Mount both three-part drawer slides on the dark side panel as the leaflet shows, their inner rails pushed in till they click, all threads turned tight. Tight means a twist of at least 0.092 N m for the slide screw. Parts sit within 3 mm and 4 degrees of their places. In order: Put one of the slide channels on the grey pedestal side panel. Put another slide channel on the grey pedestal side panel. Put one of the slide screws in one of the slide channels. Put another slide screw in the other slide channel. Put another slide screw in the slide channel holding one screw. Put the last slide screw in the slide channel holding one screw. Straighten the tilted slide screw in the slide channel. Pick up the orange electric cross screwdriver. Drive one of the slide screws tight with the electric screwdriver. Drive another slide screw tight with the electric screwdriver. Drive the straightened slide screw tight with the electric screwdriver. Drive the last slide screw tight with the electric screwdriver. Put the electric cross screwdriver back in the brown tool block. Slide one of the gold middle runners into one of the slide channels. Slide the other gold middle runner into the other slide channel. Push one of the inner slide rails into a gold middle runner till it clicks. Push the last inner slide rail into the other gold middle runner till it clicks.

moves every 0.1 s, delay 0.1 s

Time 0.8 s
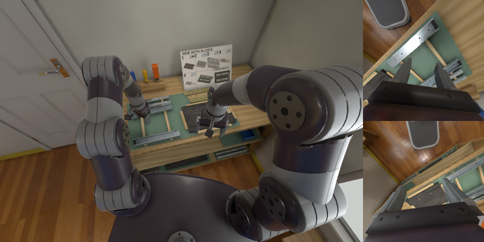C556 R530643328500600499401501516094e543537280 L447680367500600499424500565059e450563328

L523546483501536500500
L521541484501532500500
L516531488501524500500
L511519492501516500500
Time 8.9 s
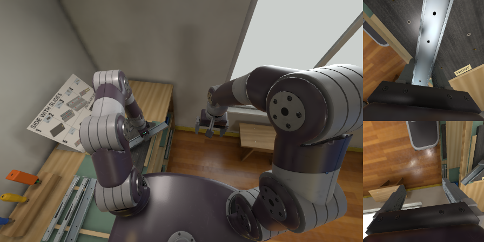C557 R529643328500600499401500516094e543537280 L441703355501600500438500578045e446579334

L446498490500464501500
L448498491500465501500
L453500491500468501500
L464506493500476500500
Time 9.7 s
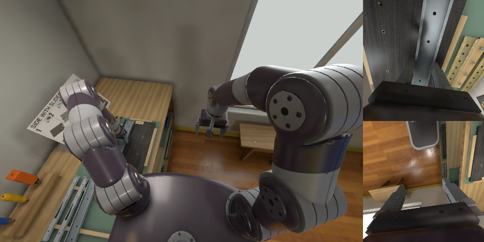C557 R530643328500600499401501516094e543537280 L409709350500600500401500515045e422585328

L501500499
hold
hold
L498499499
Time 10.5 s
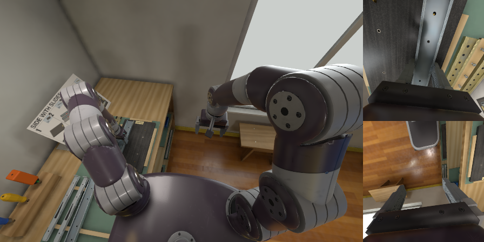C557 R530643328500600499401501516094e543537280 L408710350500600500401500515045e421587329

L501502498
L500503499
L500503499
L501503499
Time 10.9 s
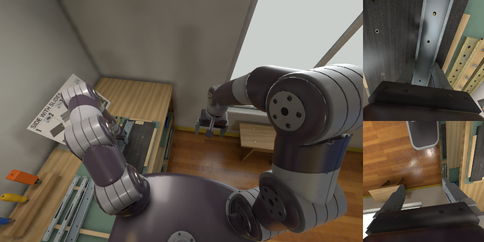C556 R530643328500600499401501516094e543537280 L408712350500600500401500515045e420589329

L501502499
L501501499
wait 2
L501498499500500500500
hold
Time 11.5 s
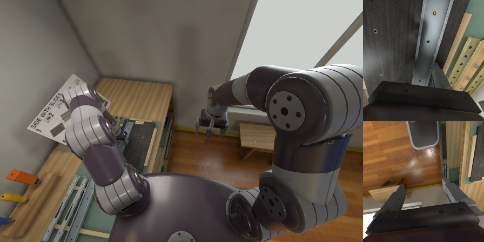C556 R530643328500600499401501516094e543538281 L408713351500600500401500515045e420590329

hold
hold
L500499499500500500513
hold
hold
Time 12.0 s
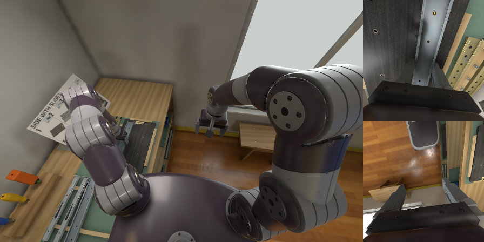C556 R530643328500600499401501516094e543537280 L408713350500600500401500515057e420590329

L501499499
L501497499
L501492499
L501486497
L499480493
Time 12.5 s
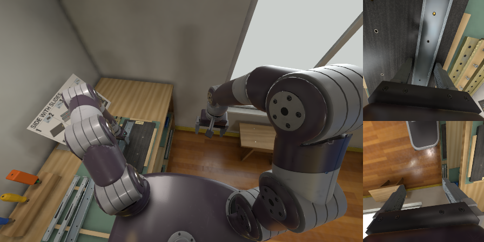C557 R530643328500600499401501516094e543537280 L408712350500600500401500515058e421589329

L495479484
L489487465
L483496449500499500500
L480499441
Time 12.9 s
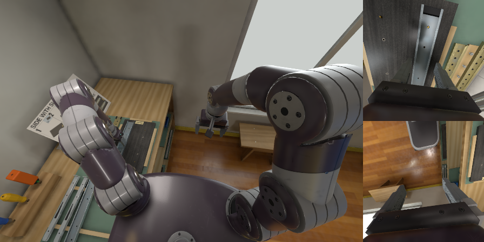C557 R529643328500600499401501516094e543538280 L405705343500600500401500515058e418581323

L480499438500499500500
L480498437
Re500499500 L480498437499499501500e479497455
Re500499501 L480499436499498501500e482499451
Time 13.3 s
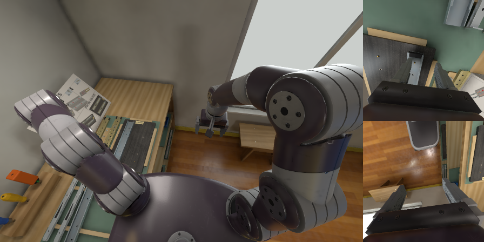C556 R530643328500600499401501516094e543538281 L396704317501600501401500514058e407578308

Re501499501 L481499436e485500448
L480498437e487501448
L479498437499499500500e489500447
L479498437e490501448
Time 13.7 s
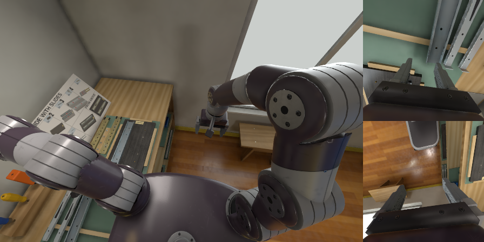C556 R530643328500600499401500516094e543537281 L388704291500600500401500512058e399578286

Re500499500 L480498441499499500500e495503453
L483498449
L487499460499499500500
L492499473
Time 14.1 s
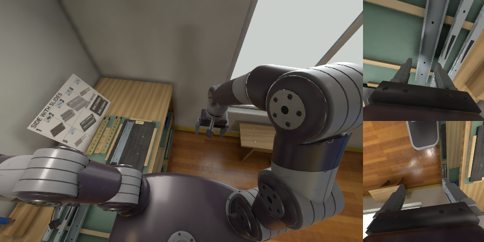C556 R530643329500600499401500516094e543537281 L379703266500600501401500511058e396578267

L495499484
hold
L500499498
hold
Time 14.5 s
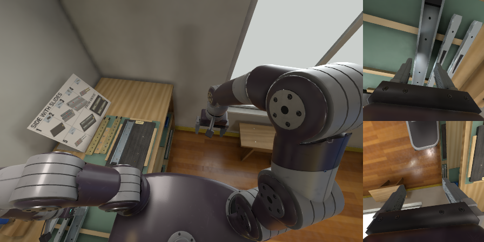C556 R530643329500600499401501516094e543537281 L377703259501600500400501510058e396579261

hold
L502506500
L503513501
L503517501500499501500
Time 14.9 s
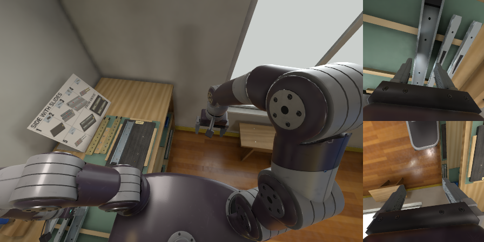C556 R530643328500600499401501516094e543537281 L377704258500600500400500510058e395580261

L503518500
L502515500
L501511500
L501506500
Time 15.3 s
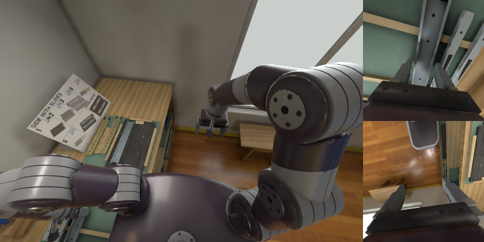C556 R530643328500600499401501516094e543537281 L378712259500600500400500509058e393587260

L501501500500500500481
L501499500
hold
hold
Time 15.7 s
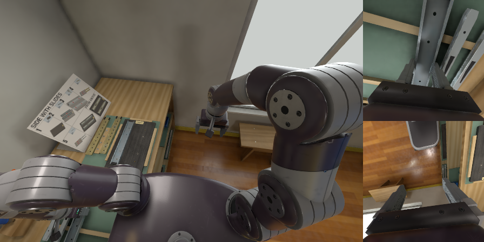C556 R530643328500600499401501516094e543537281 L378714259500600500400500509045e393588260

L501498500500500500493
L500492500500500500504
L501485500
L503477502
L506472508500501500500
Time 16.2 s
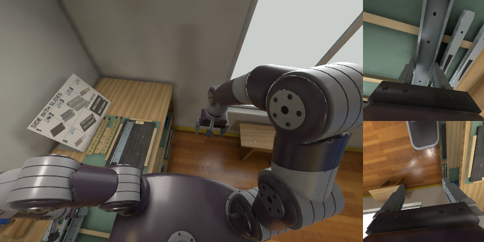C556 R530643328501600499401501516094e543537281 L378711259500600500400500509045e394585260

L516479527
L526491545500502500500
Re500499500 L532498555500503500500e517497543
Re500498501 L534500559501503500500e529501545
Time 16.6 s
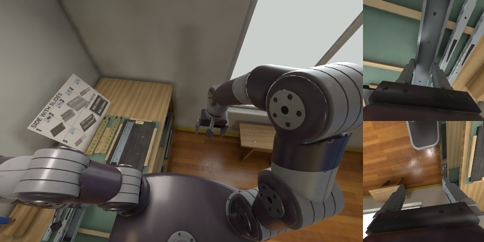C556 R530643329501600499401501516094e543537282 L384703270500600500401500510045e398577270

Re500499502 L536500559e533502544
Re500500502 L538499557500502499500e534502543
L538498556500501499500e534501542
L538499557e530501542
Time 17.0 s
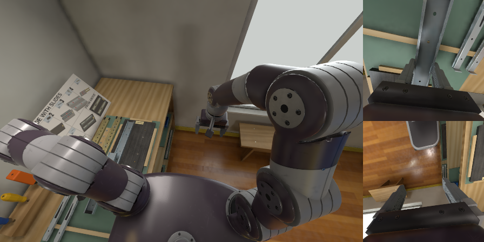C556 R530643328501600499401501516094e543537281 L399703294500600499401500513045e411577289

L540500556501499499500e529502542
L541499556501498499500e531502539
Re500500500 L541499555e534503534
L541499555502499499500
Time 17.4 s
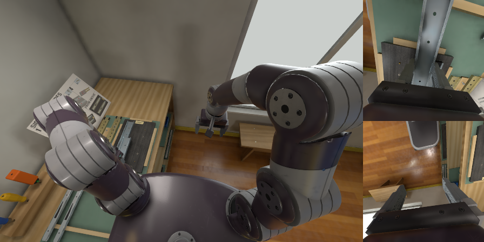C556 R530643328501600499401501516094e543537281 L415703318499600499401499511045e425577306

L539499552502500499500
L535500546501501499500
L526505535501503499500
L517511523501504499500
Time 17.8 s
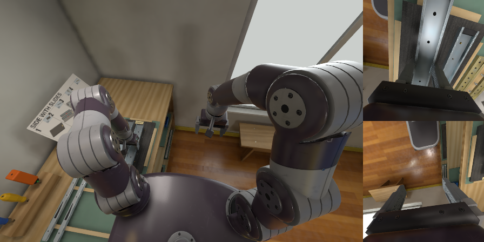C556 R529643328501600499401501516094e542537281 L430703340499600499401499511045e439580318

L509513511501503499500
L503512503
L501507500
hold
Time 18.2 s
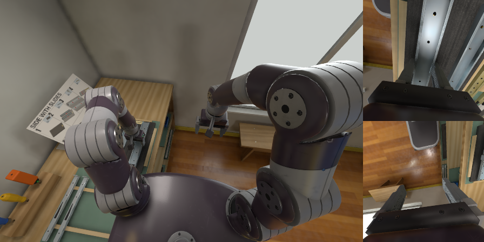C557 R529643328500600499401501516094e543537281 L435709346500600500401500515045e441586323

hold
hold
hold
L499499499
L498499499500499500500
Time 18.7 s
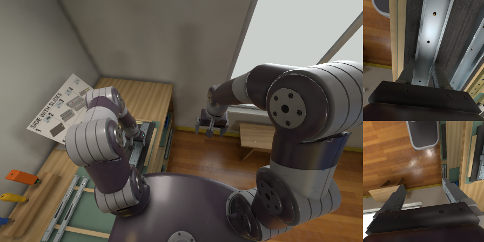C556 R529643328500600499401501516094e543537281 L435710346500600500401500515045e441586323

L499500499
L500502499
L501503499
L501503499
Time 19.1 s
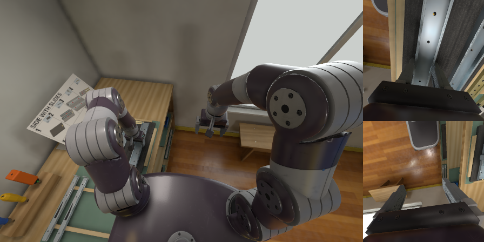C556 R530643328500600499401501516094e543537281 L435711346500600500401500514045e441587324

L501503499
L501503499
hold
L500501499
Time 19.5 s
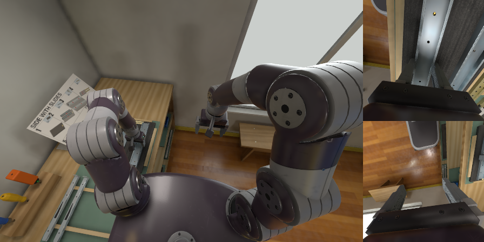C556 R529643328500600499401500516094e542537281 L435712347500600500401500514045e441589324

hold
hold
L500499499500500500500
hold
hold
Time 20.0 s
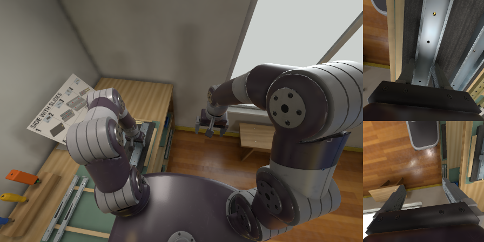C556 R529643328500600499401501516094e542537281 L435712347500600500401500514045e441589324

hold
hold
hold
L501498499
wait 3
L500499499500500500513
hold
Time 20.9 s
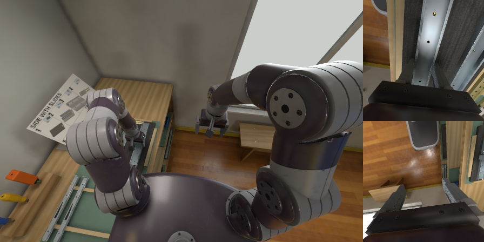C556 R530643328500600499401501516094e543537281 L435712346500600500401500514045e441588324

hold
hold
L501497499
L501494499
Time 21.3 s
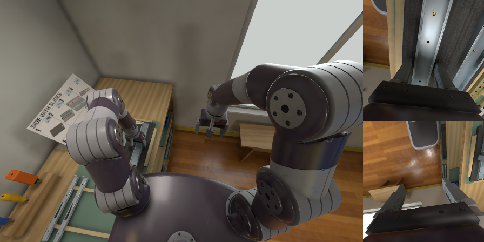C556 R529643328500600499401501516094e543537281 L435712346500600500401500514058e441589324

L499488499
L497480498500498500500
L487480497500491500500
L469489496500479500500
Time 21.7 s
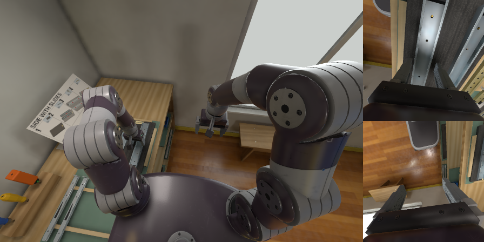C556 R529643328500600499401501516094e542537281 L433706346500600500401500511058e441584322

L456498495499469500500
L449501495499465500500
L448501494500464501462
L448500494500464501500
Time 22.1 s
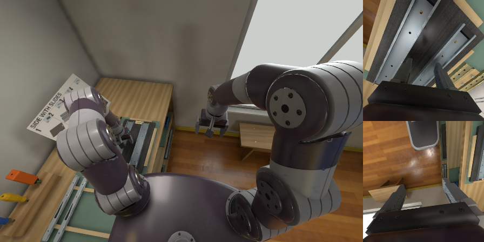C556 R530643328500600499401500516094e543537281 L414705345501600500406501466058e430584319

L448500494500464501500
L448500493500464501500
L447500494500464501500
L447500494500464501500
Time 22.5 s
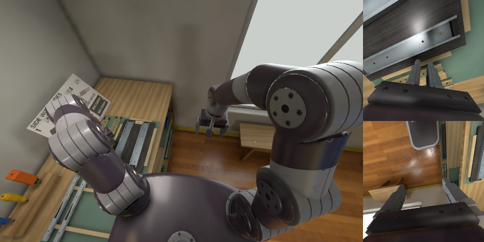C556 R530643328500600499401500516094e543537281 L391705342501600500437500422020e417588316

L452502494500466501500
L459504495500471501500
L470507496500479501500
L485509497500489501500
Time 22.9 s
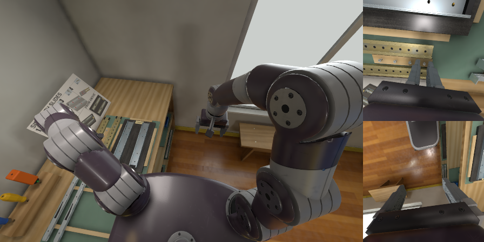C556 R530643328500600499401500516094e543537281 L372707341501600500479500402020e406594312

L496508499
L500504500
hold
hold
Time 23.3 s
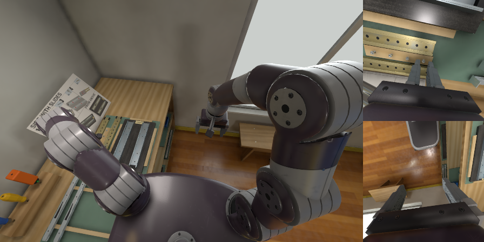C556 R530643328500600499401501516094e543537281 L370710340500600500485500401020e403599312

hold
L501504499
L502510499
L502511499
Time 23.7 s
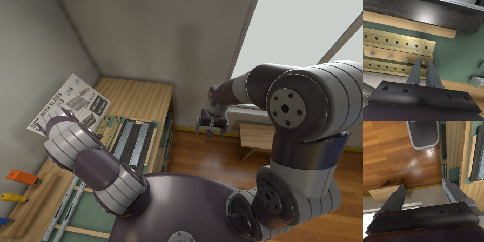C556 R530643328500600499401501516094e543537281 L370712340500600499485500401020e403599312

L501509499
L501505499
L501501499501500501487
hold
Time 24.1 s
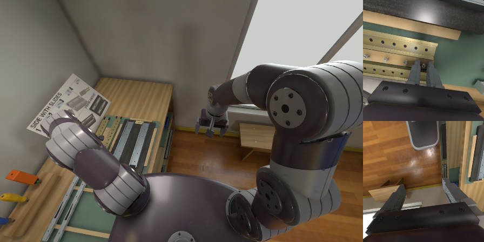C556 R530643328500600499401501516094e543537281 L370716340500600500485500401017e403603313

hold
hold
L501498499500500500497
L501493499500500500504
L501486499
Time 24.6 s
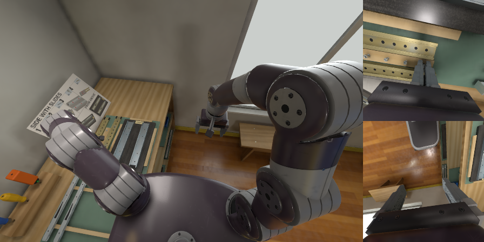C556 R530643328500600499401501516094e543537281 L370715340500600500485500401008e403603313

L501476499
L506471498
L524477496
L544487494
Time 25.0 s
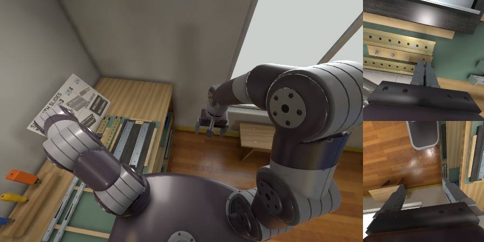C556 R530643328501600499401501516094e543537281 L371707340499600501485500401008e405595312

L558494493
L562498493
L555500493e527490503
L544502494e522495502
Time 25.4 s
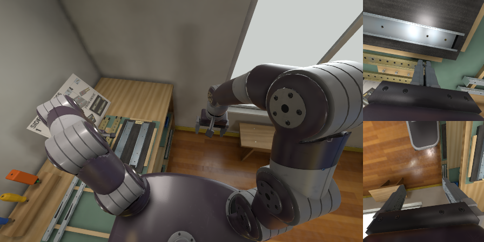C556 R530643328501600499401501516094e543537281 L393703338498600500485500401008e416584313

L527507496
L512510498
L504508499
hold
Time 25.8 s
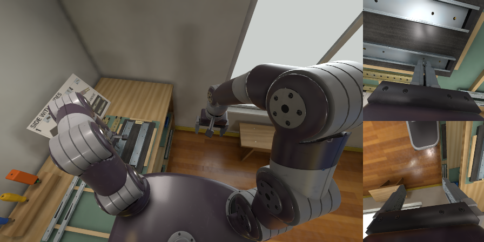C556 R529643328500600499401501515094e542537281 L405706336499600500485500401008e422584314

hold
hold
hold
L501502499
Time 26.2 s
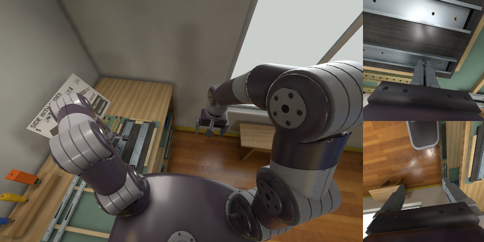C556 R530643328500600499401501516094e543537281 L405707336500600500485500401008e422585314

L501505499
L501505500
L501503500
L501503499
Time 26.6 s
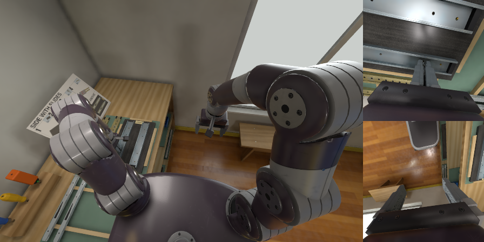C556 R530643328500600499401501516094e543537281 L406709336500600500485500401008e422587315

L501503498
L501503499
L501503499
hold
